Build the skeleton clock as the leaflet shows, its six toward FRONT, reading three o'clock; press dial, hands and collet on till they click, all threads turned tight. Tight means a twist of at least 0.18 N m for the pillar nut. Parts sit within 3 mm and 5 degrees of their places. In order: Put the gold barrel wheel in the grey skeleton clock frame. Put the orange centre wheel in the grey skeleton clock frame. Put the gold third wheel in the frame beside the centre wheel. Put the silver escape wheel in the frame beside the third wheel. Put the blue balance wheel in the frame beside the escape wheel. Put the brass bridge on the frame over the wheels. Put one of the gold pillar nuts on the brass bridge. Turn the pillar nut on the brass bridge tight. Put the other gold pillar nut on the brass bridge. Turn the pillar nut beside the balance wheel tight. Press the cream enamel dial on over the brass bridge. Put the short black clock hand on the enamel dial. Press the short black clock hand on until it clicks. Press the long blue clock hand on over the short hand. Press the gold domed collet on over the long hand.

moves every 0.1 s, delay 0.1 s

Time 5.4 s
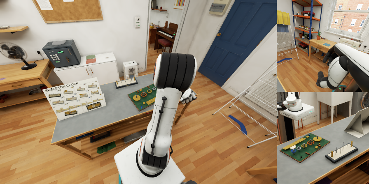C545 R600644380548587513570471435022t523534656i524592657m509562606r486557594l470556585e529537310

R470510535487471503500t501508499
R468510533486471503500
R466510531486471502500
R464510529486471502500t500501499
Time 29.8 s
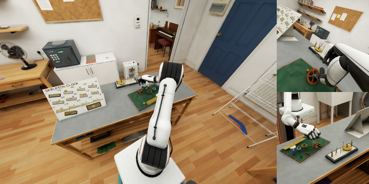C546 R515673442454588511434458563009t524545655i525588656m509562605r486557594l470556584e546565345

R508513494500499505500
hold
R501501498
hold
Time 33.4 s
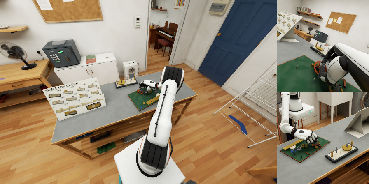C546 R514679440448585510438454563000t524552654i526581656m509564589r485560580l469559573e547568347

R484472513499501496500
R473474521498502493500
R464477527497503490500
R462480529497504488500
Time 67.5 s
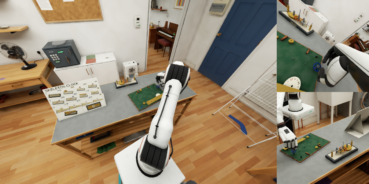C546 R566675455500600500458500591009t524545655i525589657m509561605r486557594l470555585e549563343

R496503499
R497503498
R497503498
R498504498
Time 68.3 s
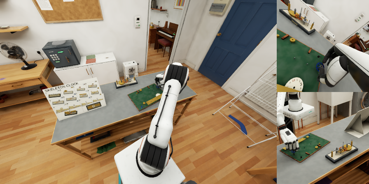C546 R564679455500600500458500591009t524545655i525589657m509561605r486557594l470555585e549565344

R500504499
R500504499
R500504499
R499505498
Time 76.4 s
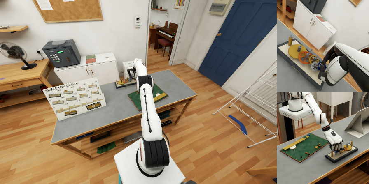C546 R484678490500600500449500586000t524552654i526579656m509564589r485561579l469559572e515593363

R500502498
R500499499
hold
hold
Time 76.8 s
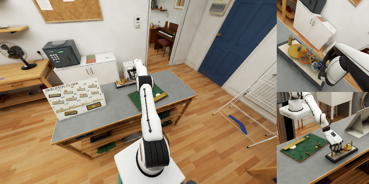C546 R484678490500600500449500586000t524552654i526579656m509564589r485561579l469559572e515594363

R500499498
hold
hold
Rt501506498i501494498
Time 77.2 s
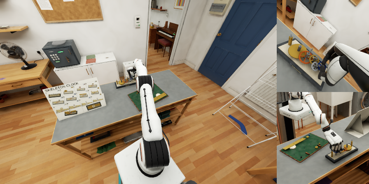C546 R484678490500600500449500586000t524552654i526579656m509564589r485561579l469559572e515593363

R500498499t500502499i500498499
Rt500499500i500501500
Rt500499500
Rt500498500i500502500
Rt501498500i500502500
Rt500495500i499505500m500500501r500500501l500500501
Rt500496500i499505500m500499507r500499502l500500504
Rt500498500m500497510r500497509l501497507
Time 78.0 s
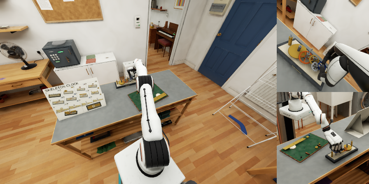C546 R484678490500600500449500586005t524547654i525584656m509564590r485561580l468559573e515593363

R500497498i500502500m500498510r500499506l501498504
R500490498t500495500i499507500m500500508r500499503l502496505
R501481498500501500500t499488502i498512500r500500503l501498504
R506474493500506500500t499488500i498512500m500500503
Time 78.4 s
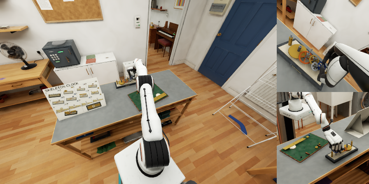C546 R484675490500600500449500586011t524543654i525591656m509561602r486559587l470555580e515591362

R511473486500512500500i499507500m499500502r500500503l501500503
R517480479500518499500r500500503
R522490473500523499500r500500503l500501502
R522497472500524499500m500500501
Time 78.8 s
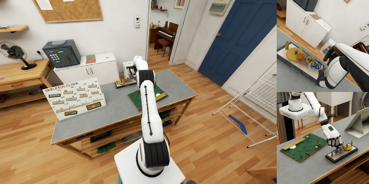C546 R490666484500600500469500595026t523533654i523600657m508562605r486558591l470555584e516571353

R519499476500522499500r500499502
R516501479499520499500l501500500
R516502481499520499500
R516503482499521499500
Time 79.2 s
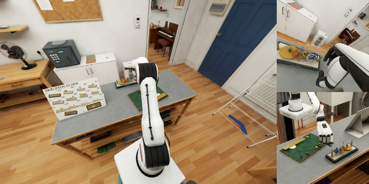C546 R498666474499600501502499600026t523533654i523600657m508562605r486557593l470556585e515561345

R516504481499522498500
R517505479499525498500
R518504478499528499500
R521505476499532499500
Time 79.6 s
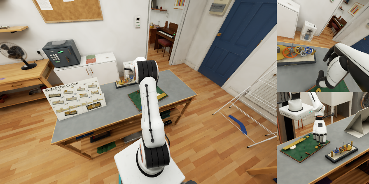C546 R506668466499600501537500593026t523533654i523600657m508562605r486557593l470556584e513557341

R523505475499535498500
R524506474499536498500
R523506474499536498500
R523507474499537499500
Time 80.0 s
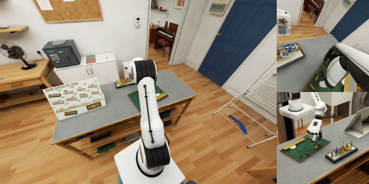C546 R516670455499600501578500563026t523533654i523600657m508562605r486557593l470556584e511557341

R524507473498538499500
R524506473498537499500
R524506473498537499500
R525507472498538499500
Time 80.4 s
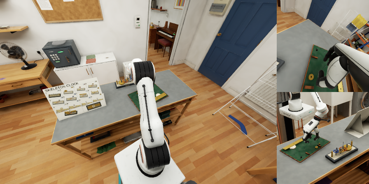C546 R526673444500600502599500511026t523533654i523600657m508562605r486557593l470555584e511562345

R525508471498537500500
R527508470499537500500
R529507468499537500500
R529507467498536500500
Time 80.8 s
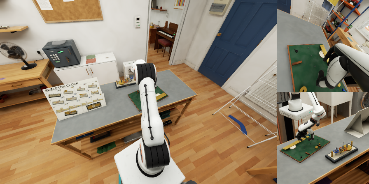C546 R537676432500600502590501457026t523533654i523600657m508562605r486557593l470556584e516566349

R531508465498535500500
R529509468499529500500
R525508472499523500500
R518508478499515500500
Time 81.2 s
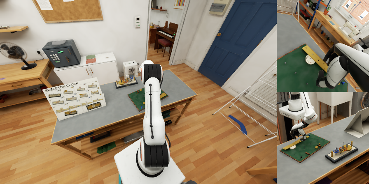C546 R549680419500600501561501421026t523533654i523600657m508562605r486557593l470555584e524566350

R512508485499508500500
R505505492499504500500
R502501497
hold
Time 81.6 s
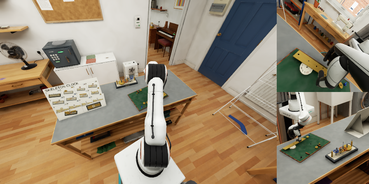C546 R553682414500600501551500414026t523533654i523600657m508562605r486557593l470555584e527567350

hold
hold
R501501499
R502503500
R503504501
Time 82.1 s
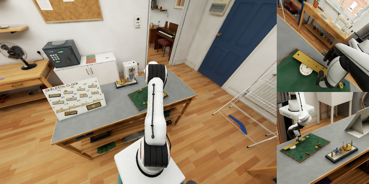C546 R554683414501600500551500414026t523533654i523600657m508562605r486557593l470555584e527567350

R503503502
R503503501
R502504501
R502504501
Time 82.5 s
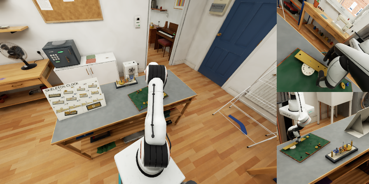C546 R555685415500600500551500414026t523533654i523600657m508562605r486557593l470555584e528569352

R501504500
R501504499
R501505499
R501505499
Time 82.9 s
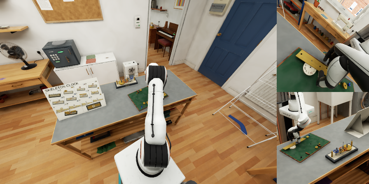C546 R555687415501600500551500414026t523533654i523600657m508562605r486557593l470555584e528571353

R500504499
R500504499
R499505499
R500505499
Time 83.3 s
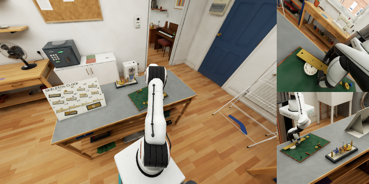C546 R556690415501600500552500414026t523533654i523600657m508562605r486557593l470555584e528572354

R500504499
R500504499
R500505499
R500505499
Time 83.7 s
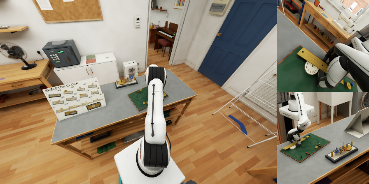C546 R556692415501600500551500414026t523533654i523600657m508562605r486557593l470555584e528573354

R500499499
hold
hold
hold
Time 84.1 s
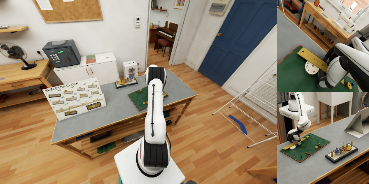C546 R556692415501600500551500414026t523533654i523600656m508562605r486557593l470555584e528573354

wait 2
R501496498505500501500i500501500
R502493498509500501500
R501493498507500501500
R500496499
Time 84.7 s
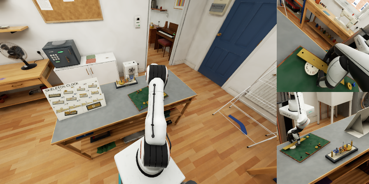C545 R556691416500600509552508415027t523533654i523601656m508562605r486557593l470555584e528567351

Ri500499500
hold
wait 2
Rt501507500i501495500
hold
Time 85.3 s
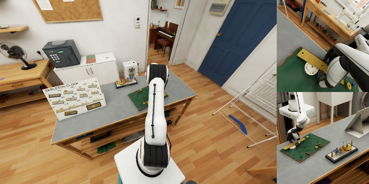C546 R556691416499600509551508415026t523533654i523600656m508562605r486557593l470555584e529567350

Ri500495500
Rt499498500i500495500
Ri499500500
Rt500506498i501492497m500500498r500500498l500500498
Rt501508498m500500496r500500496l500500497
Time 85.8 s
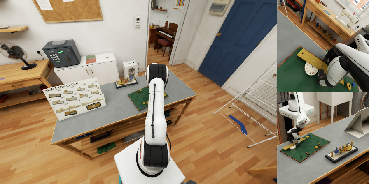C546 R556691416499600509551508415020t523536654i524595656m509561605r486557593l470555584e529567350

Ri501493498m500500495r500500496l501500496
Ri501492498m500500496r500501496l501501497
Rt501508497i501492497m500501497l500501497
Rt501509497i502491496m500501498r500501498l500501498
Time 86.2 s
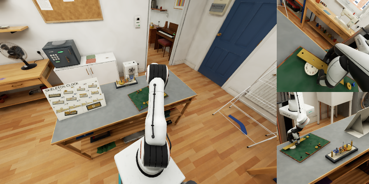C546 R556690416499600509551508415019t524537655i524594657m509562600r486558588l470556580e529567350

Rt501510497i502490496m500500498
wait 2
Rt501512496i502489495m500500499r500501498l501500499
hold
Rt501513496i502487495m500501498
hold
Rt501514495r499500499l500501499
Rt501515495i502486494m500500499
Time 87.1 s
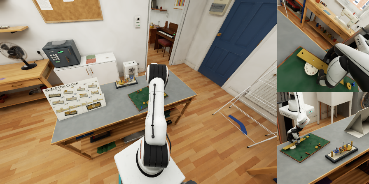C546 R556690416499600509551508415019t524538655i525594657m509563595r486559585l470558577e529567350

R500498499
R500490499t501516494i502485493r500501499l500500499
R498481501500498500500
R493472504500492500500t502517493i503484493m500500499r500501498l501500499
R488467508500487500500
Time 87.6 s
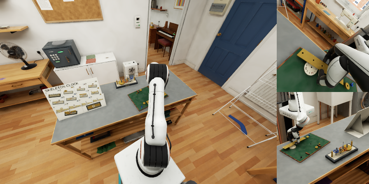C546 R555686416499600509554508416019t524538655i524594657m509563595r486559584l469558576e527564348

R483470512500483499500t501518492i503482492m500500498l501500499
R479477514499482499500
R478484514499482499500t501520492r500500499
R479486515500482500500i504481491m500500499l500501499
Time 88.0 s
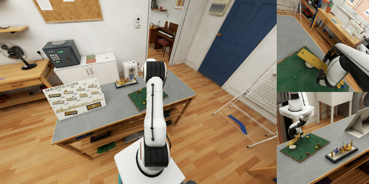C546 R548675422497600507573507432019t524538655i524594657m509563593r486560583l469558575e522560345

R480488514500482500500
R480489514500481500500t502521491i504480491m500501499r500501498
R480492513500481500500
R481493513501482500500t502522491i503479490m500501499l501500499
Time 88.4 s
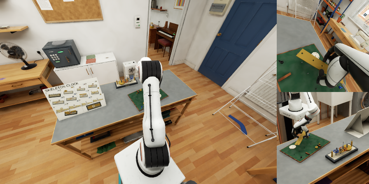C546 R539671428496600505589506456019t524538655i525594657m509563592r486560582l469559574e517559343

R482494513501482500500t502523490i503478489
R482494513500482500500
R481494512500481499500t503524489i503477488m500500499r499501499l500500499
R482494512501482499500
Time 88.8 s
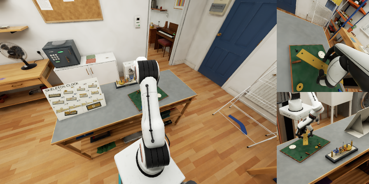C546 R531669434495600503598506482020t524538655i525594657m509564591r486560581l469559573e514557341

R483495512501482500500
R484496511500482500500
R483496511500481500500
R483495511501482500500
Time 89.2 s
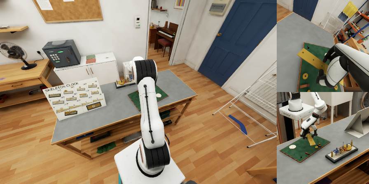C546 R523668440495600501599505510020t525538655i524594657m509564590r485561580l469559573e511556339

R483495511501482500500t501525489m500500499r500500499l500501499
R483495511501481500500
R484495511501482500500
R484495511501482500500
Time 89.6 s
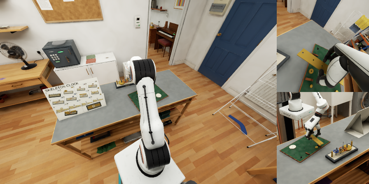C546 R516667445496600500593504538020t524538656i524594657m509564589r485561579l468560572e510555338

R483495511501482500500
R484495511501482500500
R484495511501482500500
R484495511501482500500
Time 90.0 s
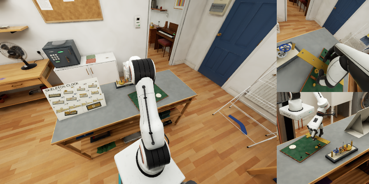C546 R508666450497600499579503562020t524538656i524594657m509564589r485561579l468560572e510554337

R483495511501482500500
R483495512501481500500
R484495511501482500500
R483495512501482501500
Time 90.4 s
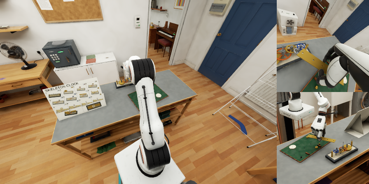C546 R501665456498600498558503581020t524538656i524594657m509564589r485561579l468560572e509554337

R483495512501482501500
R483495513501482501500
R483495513501482501500
R482495513501482501500
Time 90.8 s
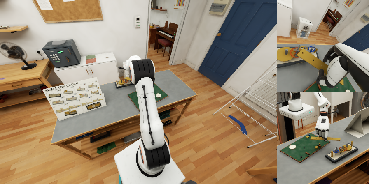C546 R493664461499600498534502594020t524538656i524594657m509564589r485561579l468560572e510556339

R481495513501482500500
R480494514502482501500
R479494515502482501500
R479494516501482501500
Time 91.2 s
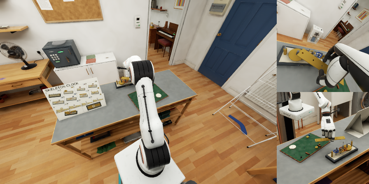C546 R484662468500600499506501600020t524538656i524594657m509564589r485561579l468560572e509559342

R476495517501482501500
R475495518501482501500
R473494518501482501500
R474495518501484502500
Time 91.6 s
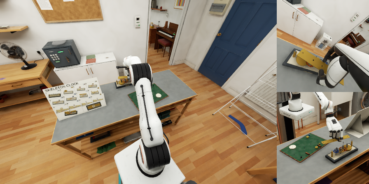C546 R474661475501600499479501598020t524538656i524594657m509564589r485561579l468560572e507568349

R479499515501489502500
R486502510501494502500
R492501504
hold
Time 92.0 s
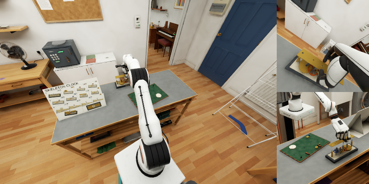C546 R466662481500600500464501593020t524538656i524594657m509564589r485561579l468560572e506576354

hold
hold
hold
hold
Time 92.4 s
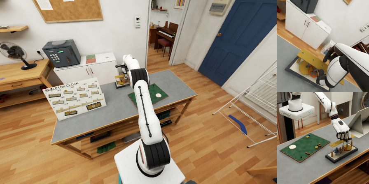C546 R465662481499600500465500594020t524538656i524594657m509564589r485561579l468560572e506576353

R501499499
R501501499499499500500
R500503499498498499500
R500504499498499499500
R500504499
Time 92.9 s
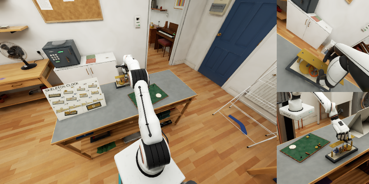C546 R465663481500600498463502593020t524538656i524594657m509564589r485561579l468560572e506578355

R500503499
R500503499
R500504499
R500504499
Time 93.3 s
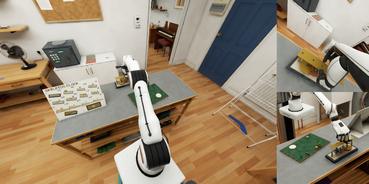C546 R465666481500600497463502593020t524538656i524594657m509564589r485561579l468560572e506579355

R500503499
R501503498
R501504499
R500503499
